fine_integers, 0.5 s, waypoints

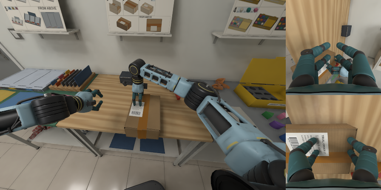R 566 -102 119, 0 0 -100, 93 -37 0, 74, tips 18 -48 131, 19 42 132, -19 47 131, -19 -48 131. L 516 119 220, 74 -27 -61, 58 -21 79, 14, tips 19 15 131, 19 -15 131, -19 -15 131, -19 15 131. Base. Head -14 43. Camera 132 -19 563, 71 -18 -68, -25 -97 0
56626,-10182,11890,-25977,-17667,-60,7391,1840,-4825,13124,1857,4187,13160,-1857,4674,13093,-1857,-4762,13116,51630,11939,21964,18934,13260,6453,1389,1861,1500,13070,1857,-1509,13089,-1857,-1496,13105,-1857,1478,13130,0,0,0,-2492,7495

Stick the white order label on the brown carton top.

57730,-10716,11333,-25982,-17608,3,7801,1840,-4703,13144,1857,4729,13170,-1857,4724,13181,-1857,-4661,13133,51705,11892,21926,18944,13265,6445,1332,1862,1576,13068,1857,-1465,13105,-1857,-1480,13106,-1857,1467,13134,44,-13,0,-2491,7495
